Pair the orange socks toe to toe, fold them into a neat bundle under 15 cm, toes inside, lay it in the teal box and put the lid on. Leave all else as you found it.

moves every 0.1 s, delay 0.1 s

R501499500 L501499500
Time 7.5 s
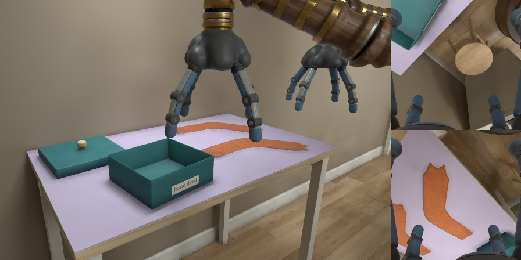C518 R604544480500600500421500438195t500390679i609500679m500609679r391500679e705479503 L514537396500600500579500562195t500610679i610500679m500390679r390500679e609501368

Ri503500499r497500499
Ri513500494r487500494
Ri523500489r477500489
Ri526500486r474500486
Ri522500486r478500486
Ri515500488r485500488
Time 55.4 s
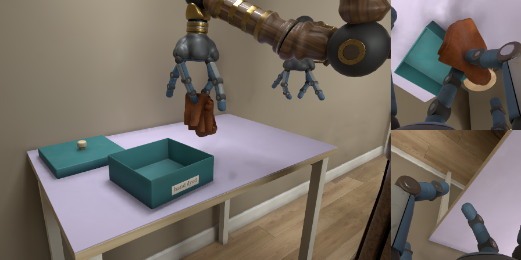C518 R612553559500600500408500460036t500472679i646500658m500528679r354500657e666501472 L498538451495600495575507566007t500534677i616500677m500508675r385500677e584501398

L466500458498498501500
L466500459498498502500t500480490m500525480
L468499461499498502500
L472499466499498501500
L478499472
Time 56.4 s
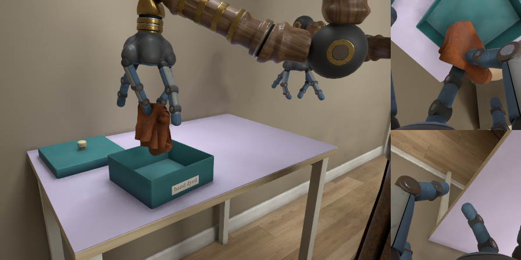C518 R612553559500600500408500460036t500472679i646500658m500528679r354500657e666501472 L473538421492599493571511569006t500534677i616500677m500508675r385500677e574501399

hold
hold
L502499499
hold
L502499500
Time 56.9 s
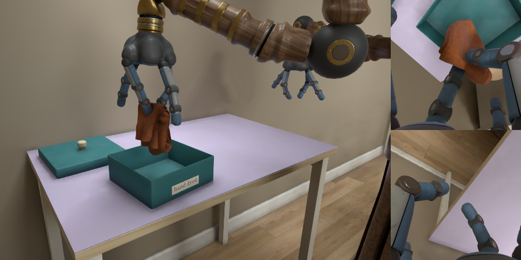C518 R612553559500600500408500460036t500472679i646500658m500528679r354500657e666501472 L474538422492599492571511569006t500534677i616500677m500508675r385500677e574501399

hold
hold
hold
hold
hold
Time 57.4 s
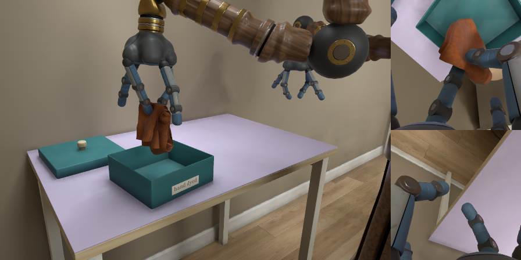C518 R612553559500600500408500460036t500472679i646500658m500528679r354500657e666501472 L474538422492599492571511569006t500534677i616500677m500508675r385500677e574501399

hold
hold
hold
hold
hold
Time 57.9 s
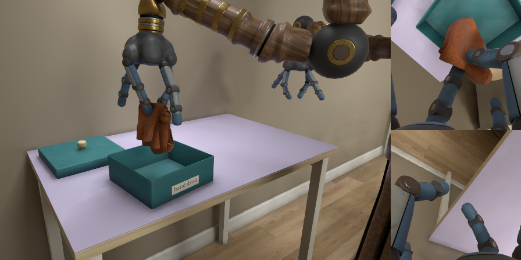C518 R612553559500600500408500460036t500472679i646500658m500528679r354500657e666501472 L474538422492599492571511569006t500534677i616500677m500508675r385500677e574501399

hold
hold
hold
hold
hold
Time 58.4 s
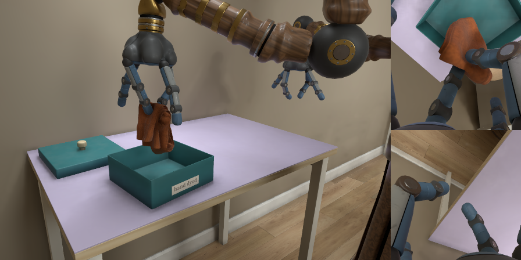C518 R612553559500600500408500460036t500472679i646500658m500528679r354500657e666501472 L474538422492599492571511569006t500534677i616500677m500508675r385500677e574501399

hold
hold
hold
hold
L501506500498500501500
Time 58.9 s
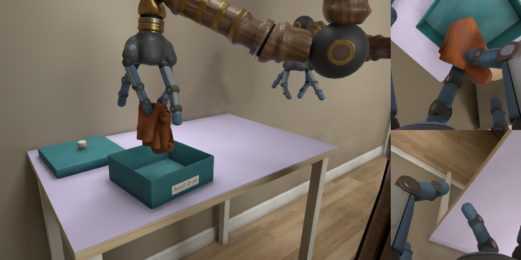C518 R612553559500600500408500460036t500472679i646500658m500528679r354500657e666501472 L474538422492599492571511569006t500534677i616500677m500508675r385500677e574501399

L502514501496500503500
L502521502495500505500
L503525502494500507500e519499501
L504528503492501508500
L504530503491501509500
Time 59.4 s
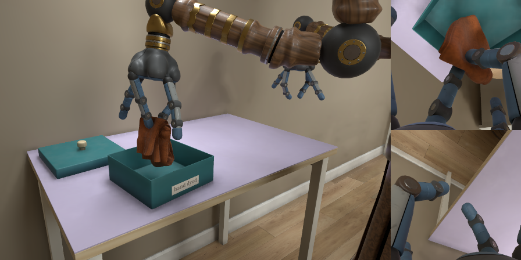C518 R612553559500600500408500460036t500472679i646500658m500528679r354500657e666501472 L474549422484597483570523568006t500534677i616500677m500508675r385500677e580501399

L505531504491500510500t500480490
L508530506492500510500
L512527510493500508500
L516524513495500506500
L516519514497501504500
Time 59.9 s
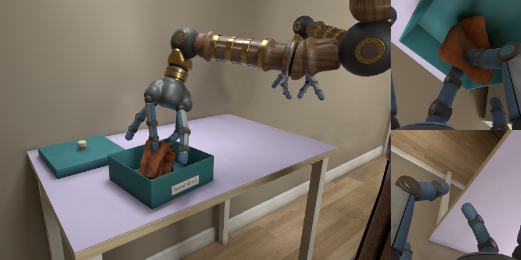C518 R612553559500600500408500460036t500472679i646500658m500528679r354500657e666501472 L478565426470590469565543563006t500533677i616500677m500507675r385500677e589500397

L515514513499501503500
L512509510
L509505506500500500500m500526480r499500500
L504502503t500484494i508500496m500513490r492500496
Lt500490499i517500491m500487502r480500489
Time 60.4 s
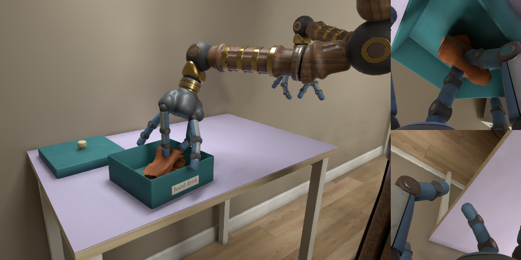C518 R612553559500600500408500460036t500472679i646500658m500528679r354500657e666501472 L484571432467588467564547561007t500533677i616500677m500507676r384500677e592499396

Lt500495501i527500483m500471504r478500486
Lt500497502i523500484m500467502r479500486
Lt500499502i513500490m500471500r486500489
Lt500500501i506500495m500484500r492500494
Lm500496500r496500497
